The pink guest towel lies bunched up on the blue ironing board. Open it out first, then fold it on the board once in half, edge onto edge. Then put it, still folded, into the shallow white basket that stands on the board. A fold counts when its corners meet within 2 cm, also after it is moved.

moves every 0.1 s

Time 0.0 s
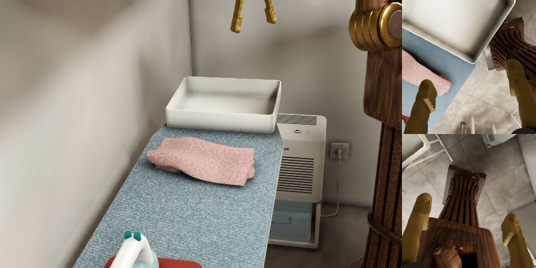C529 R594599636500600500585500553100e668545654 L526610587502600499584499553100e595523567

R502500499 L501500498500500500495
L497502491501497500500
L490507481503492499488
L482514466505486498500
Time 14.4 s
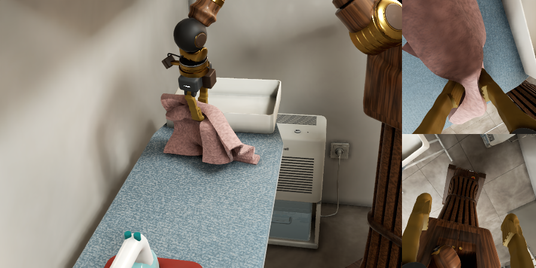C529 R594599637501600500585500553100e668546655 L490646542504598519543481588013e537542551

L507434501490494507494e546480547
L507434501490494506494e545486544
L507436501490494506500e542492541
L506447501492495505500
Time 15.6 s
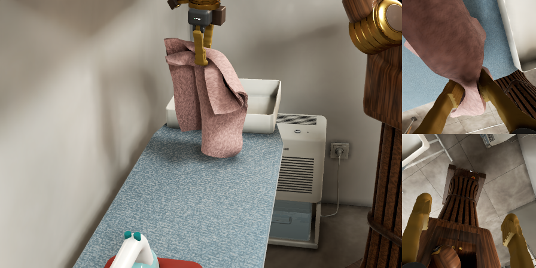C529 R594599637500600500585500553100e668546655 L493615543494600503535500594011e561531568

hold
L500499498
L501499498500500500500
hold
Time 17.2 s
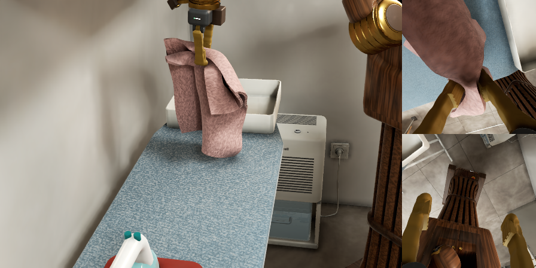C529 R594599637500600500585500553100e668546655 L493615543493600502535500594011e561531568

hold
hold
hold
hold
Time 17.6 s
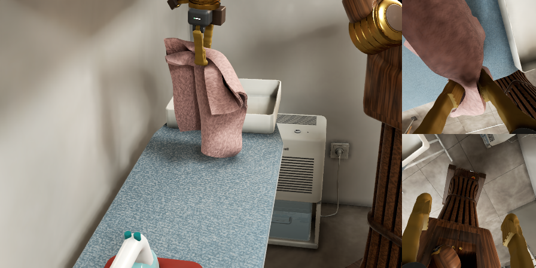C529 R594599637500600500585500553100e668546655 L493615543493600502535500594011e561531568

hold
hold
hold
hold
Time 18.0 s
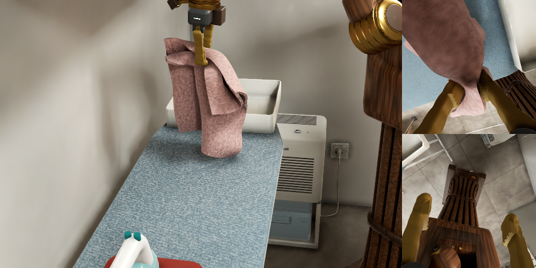C529 R594599637500600500585500553100e668546655 L493615543493600502535500594011e561531568

hold
hold
hold
hold
L501500496
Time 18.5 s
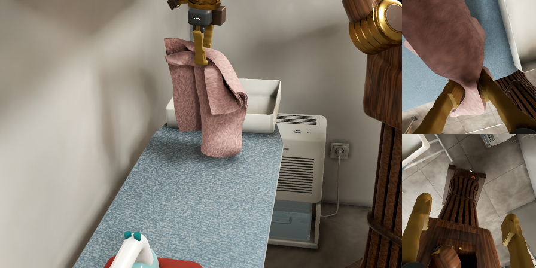C529 R594599637500600500585500553100e668546655 L493615543493600502535500594011e561531568

L505505487501498500500
L510510475502497500500
L516516460503495500500e487501489
L520521450503494501500e485499481
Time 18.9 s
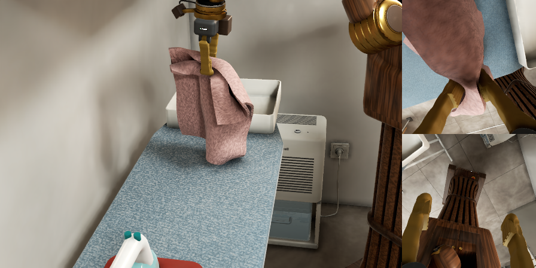C529 R594599637500600500585500553100e668546655 L496618536493600505532498595011e560529563

L522524445504494501500e482499475
L522525444504494501500
L517528445502493503500
L510532447498493505500e478506473
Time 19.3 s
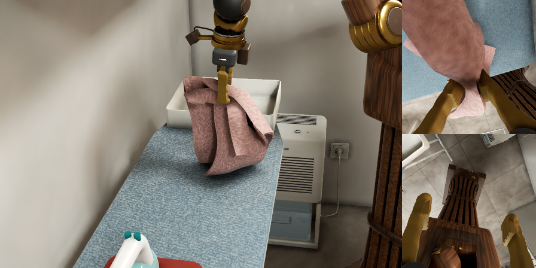C529 R594599637500600500585500553100e668546655 L504629516490599509525494597011e555527548

L499537453493495510500e475512483
L489540457489496514500e473515487
L481542461487496517500e473516482
L479541463485495517500e475517471
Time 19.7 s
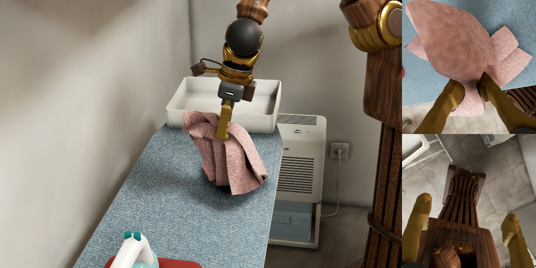C529 R594599637500600500585500553100e668546655 L500644501475597497520508598011e548530536

L481538469484491508500e466528505
L483533477483486498500
L481529486483483492500
L481528493484483488500e455581602
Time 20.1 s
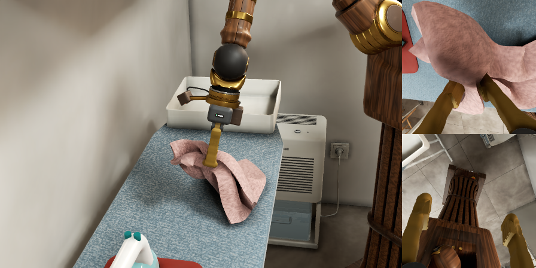C529 R594599637500600500585500553100e668546655 L493655494479594474505528596010e535542541

L482529493484482486500e465594593
L483528490484480485500e474603576
L481526485483484487500
L477522481485491490500
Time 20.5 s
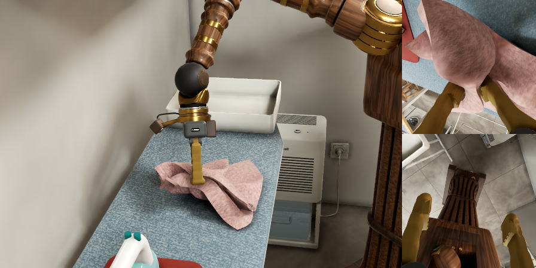C529 R594599637500600500585500553100e668545655 L486665491503589455493545589010e522572564

L473517476488500494500
L471512471490505496500
L470509469492508498500
L469508470492509498500
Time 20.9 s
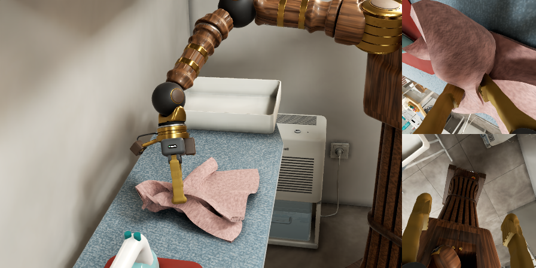C529 R594599637500600500585500553100e668545655 L478670482507584446500554584010e517589561

L470507471492509498500
L473506473493509498500
L481504480495506499500
L490502489498504500500
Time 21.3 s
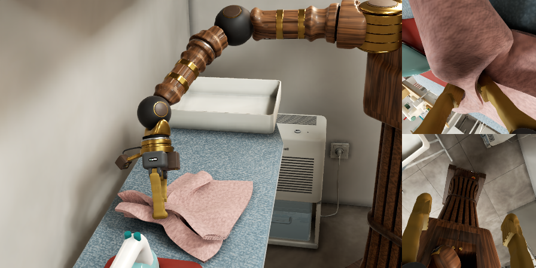C529 R594599637500600500585500553100e668545655 L468672473504579439509561579009e515598554

hold
hold
hold
hold
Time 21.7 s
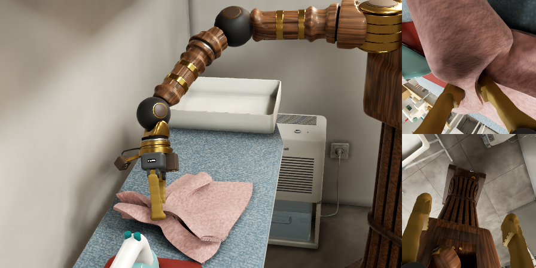C529 R594599637500600500585500553100e668545655 L467672472503579438511561578009e515598553

L501499498
hold
hold
hold
L501500499499500500530
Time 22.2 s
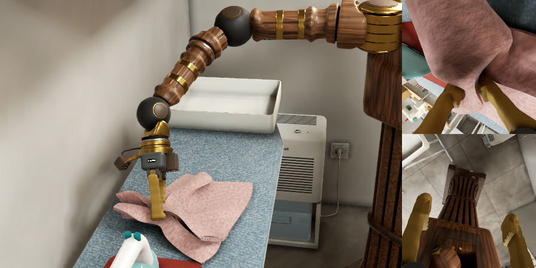C529 R594599637500600500585500553100e668545655 L467672472503579438510561578009e515598553

hold
hold
L501499499
Le502509507
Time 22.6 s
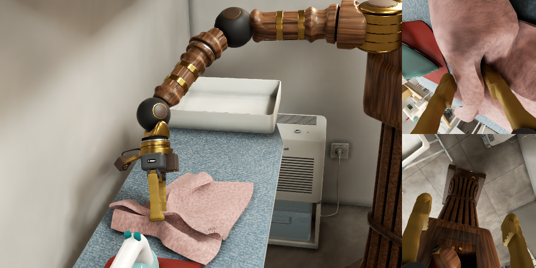C529 R594599637500600500585500553100e668545655 L467673472503578438511562578039e515599553

hold
hold
hold
hold
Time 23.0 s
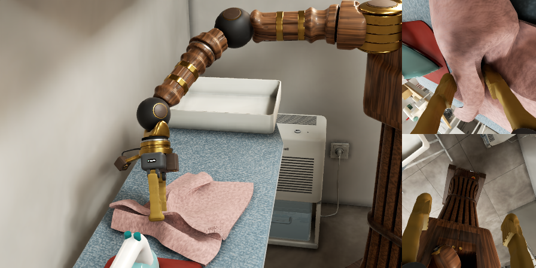C529 R594599637500600500585500553100e668546655 L467673472503578438511562578039e515599554

hold
hold
hold
hold
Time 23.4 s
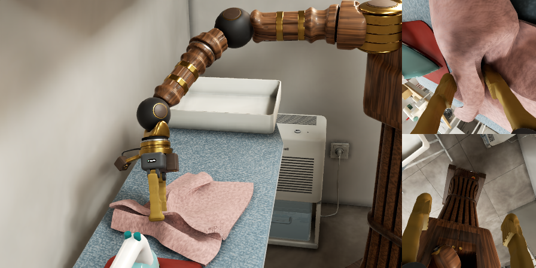C529 R594599637500600500585500553100e668546655 L467673472503578438511562578039e515599554

L501488507
L502478516
L503468525
L506465530502498501503e513484533
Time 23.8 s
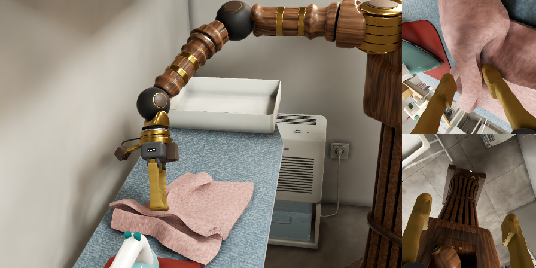C529 R594599637500600500585500553100e668546655 L468667477503578438511562578040e516595558

L512467532509486504500e511479524
L520472534517473507503e509474514
L527477535523463510500e506471505
L531481536525459511500
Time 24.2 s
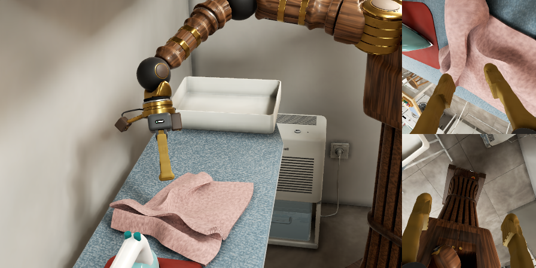C529 R594599637500600500585500553100e668546655 L472658488509585448491552585044e519584563

L531487537524457512500
L530492537523456512504
L529500537520455513500e512480512
L528506536517455514500e514485518
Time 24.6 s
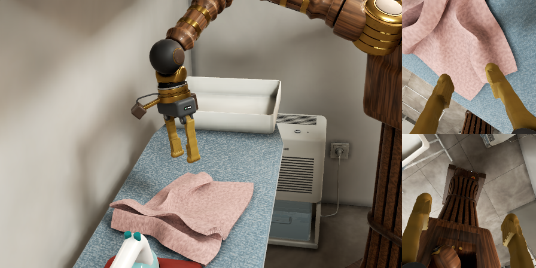C529 R594599637500600500585500553100e668546655 L481653501512597480442523578048e522571563

L525509533514458513500e514489520
L520509527511464511500e513491518
L513506516507477506500e510495515
L507502507504489503503e506502512
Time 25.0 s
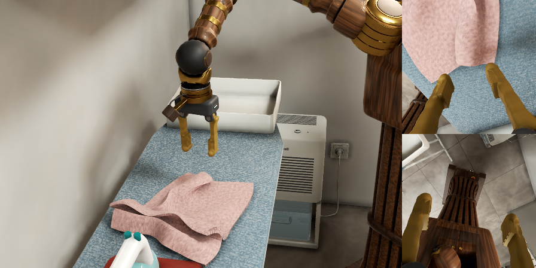C529 R594599637500600500585500553100e668546655 L489657513500600499409501541048e526566567

Le503505510
hold
hold
L500500498
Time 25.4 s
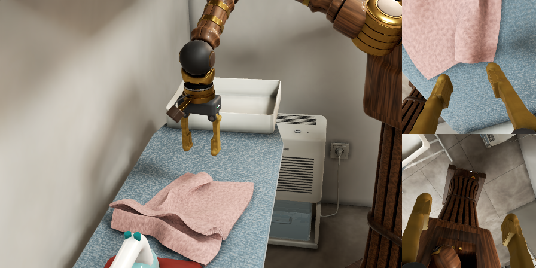C529 R594599637500600500585500553100e668545655 L490657514500600501408499538051e526566567

hold
hold
hold
L499511494500511500500
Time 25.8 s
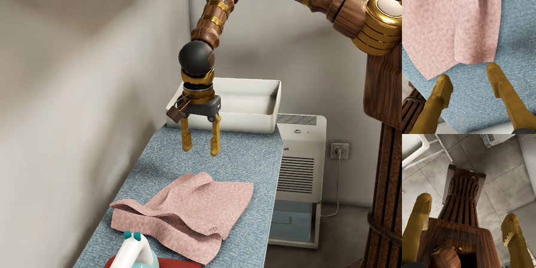C529 R594599637500600500585500553100e668545655 L490657514500600501408500539051e526566567

L498523490499521500500
L497534488499527500500
L496537489499526500500e488522492
L498535492500518501500e490523496
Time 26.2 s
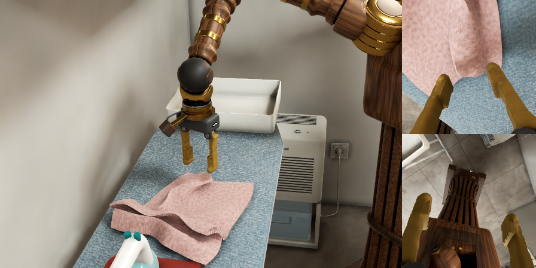C529 R594599637500600500585500553100e668545655 L489667511500600500422500562051e522570561

L500531495
L501520497
L501509498500500500500
hold
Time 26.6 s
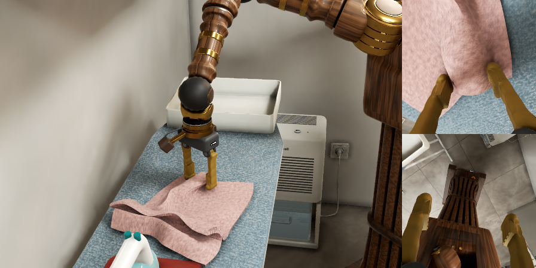C529 R594599637500600500585500553100e668546655 L488675510500600500427500568051e520574558

hold
hold
L500500499
L500502499
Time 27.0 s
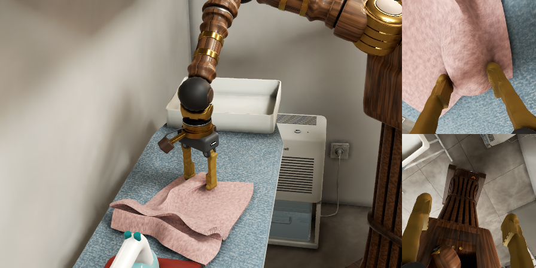C529 R594599637500600500585500553100e668546655 L489675510500600500426500568051e520574558

L501504499
L501505499
L501505499
L501505499
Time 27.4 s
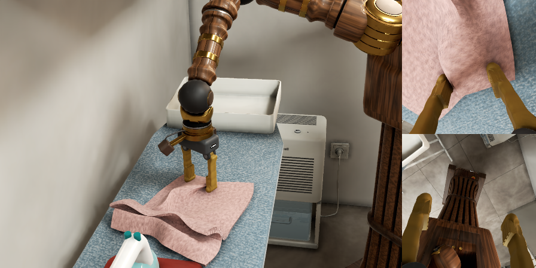C529 R594599637500600500585500553100e668546655 L488677510500600500426500568051e519575558

L501505499
R502500499 L501499499
L501499499
hold
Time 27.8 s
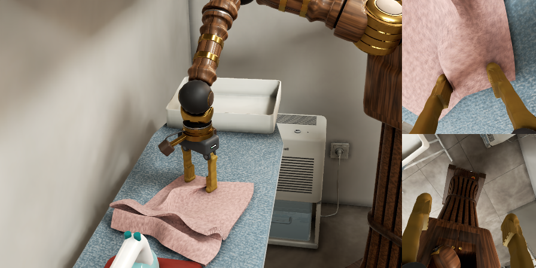C529 R595599637500600500584500553100e669546655 L488677510500600500426500568051e519575558

hold
hold
hold
L501501503500499500505
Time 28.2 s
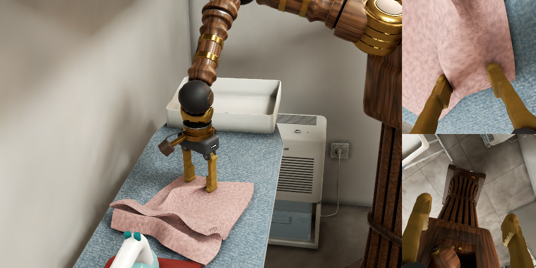C529 R595599637500600500585500553100e669546655 L489677510500600500426500568051e519575558

L502501509500497500513
L503501518500494500500
L504501525500491500511
L504502531500489500500
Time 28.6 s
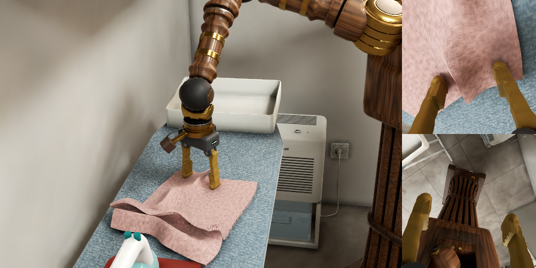C529 R595599637500600500585500553100e669546655 L489677515500600500422500563073e521574562

L505502533501488500512
L505502535501488500500e517507536
L506502535501487500510
L506502536500487500500
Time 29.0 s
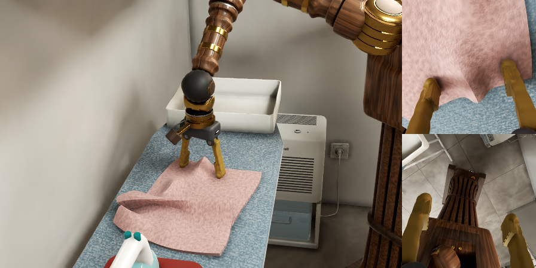C529 R595599637500600500585500553100e669546655 L490678527500600500414500551092e525574571

L506502536500487500507
L506502537500489500500
L505501537501490500500
L506501538501493500500e522510531
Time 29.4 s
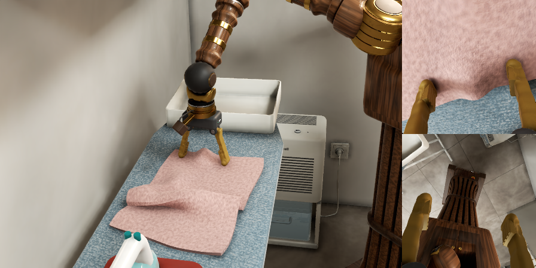C529 R595599637500600500585500553100e669546655 L491678540500600499408500539100e531573580

L506501538501495500500
L507501538500497500500
L506501538500497500500
L506501535
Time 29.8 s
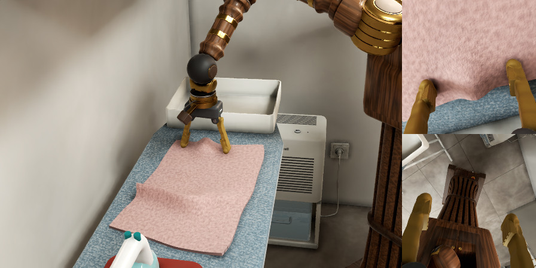C529 R595599637500600500585500553100e669545655 L492678554500600499406500534100e538574588

L505501531501498500500
L504501520
hold
hold
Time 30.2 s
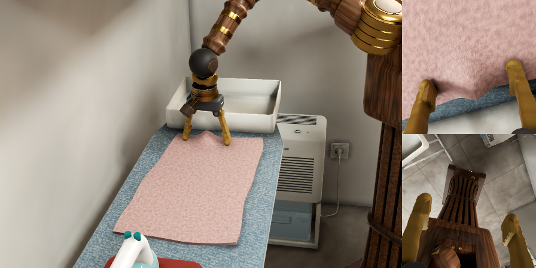C529 R595599637500600500585500553100e669546655 L493678562500600500405500532100e542573592

hold
hold
L501490499501502500500e506506507
L501479498501506500490e509498506
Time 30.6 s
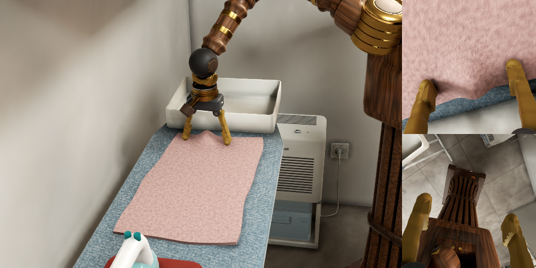C529 R595599637500600500585500553100e669546655 L493678562500600500405500533100e542573592

L503473496500520500490
L505475493500534500461
L506480490500545500500
L506484489500550500468e501488495
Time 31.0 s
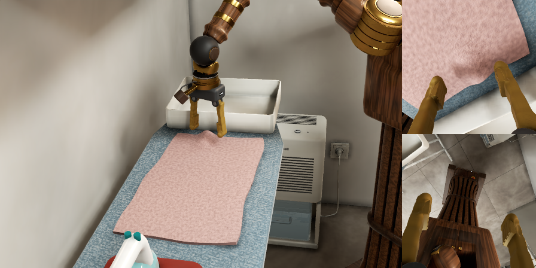C529 R595599637500600500585500553100e669546655 L494669561500600500422500562061e544566590

L507488491500551500500e501490496
L507491494500552500496e501492496
L507495497500552500500e500494496
L506498499500551500500e500496497
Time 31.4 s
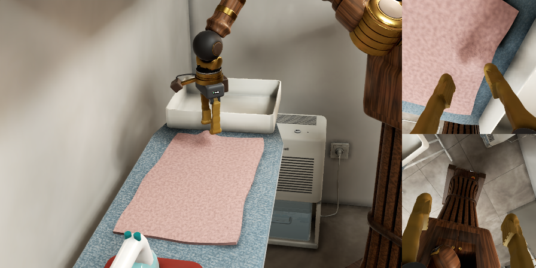C529 R595599637500600500585500553100e669546655 L496666559500600500473500596044e544559586

R500499498 L505500501500545500500e499499498
L504500501500537500500e499501500
L503500500501523500500e499505503
L502500499500511500497
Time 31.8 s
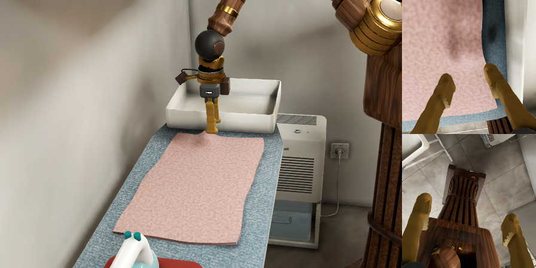C529 R594599637500600500585500553100e669546655 L498666560501600500519500598044e544555582

hold
hold
hold
hold
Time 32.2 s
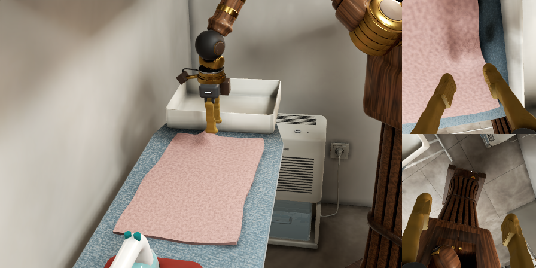C529 R594599637500600500585500553100e668546655 L498666560501600500522500598041e544555582

hold
L487500501501500501500
L473501504
L459502507
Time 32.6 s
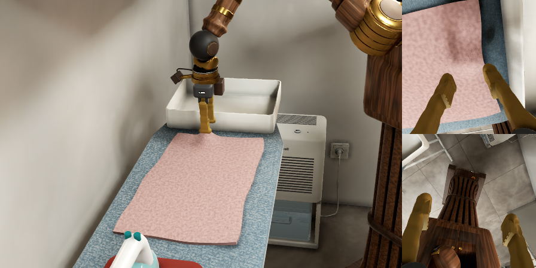C529 R595599637500600500585500553100e669546655 L494666561500600501522499598041e542557582

L454504508
L460512508500500501500
L472519505
L485523502e487537507
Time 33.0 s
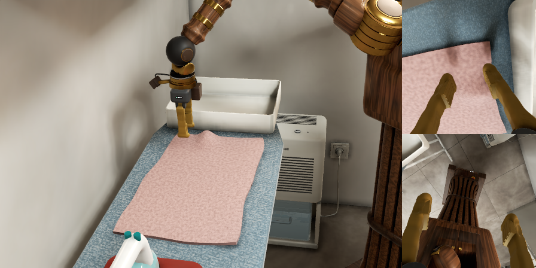C529 R594599637500600500585500553100e669546655 L480670563500600500522500598041e535566581

L493521500
L498515499
L498510499
L495505500
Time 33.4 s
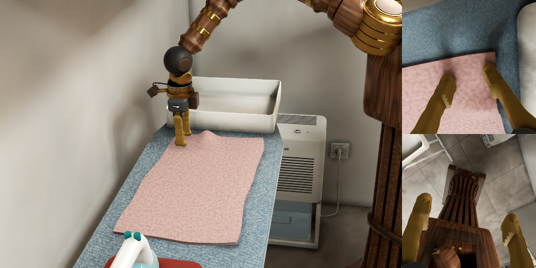C529 R594599637500600500585500553100e669546655 L477677564500600500522500598041e533571581

L490502501
L486499503
L485499502
L489499501
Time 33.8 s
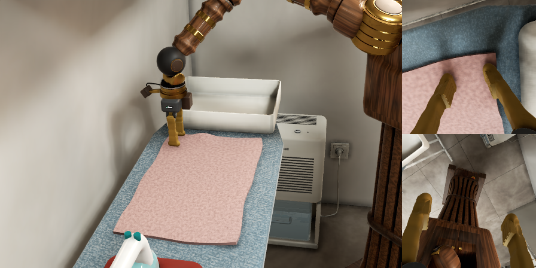C529 R594599637500600500585500553100e669546655 L472677565500600500522500598041e531574581

L495499500
hold
hold
L503488499500500500500
L507478498
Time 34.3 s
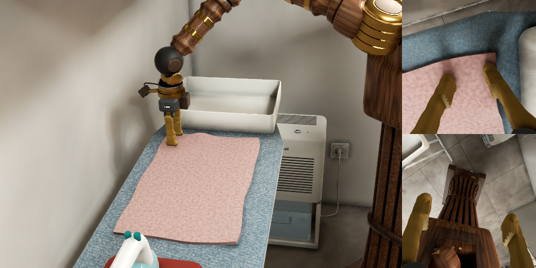C529 R594599637500600500585500553100e669546655 L472677565500600500522500598041e531574580

L521476495
L536482491e520484514
L547490488
L551494487
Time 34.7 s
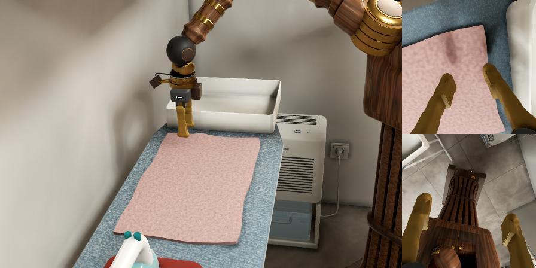C529 R594599637500600500585500553100e668546655 L482670564499600500522500598041e537565582

L547496488
L540497490
L525498493
L512499496
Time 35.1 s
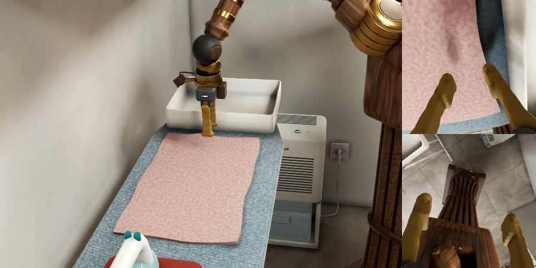C529 R594599637500600500585500553100e668546655 L495669561499600500522500598041e542557582

hold
hold
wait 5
L500499498
hold
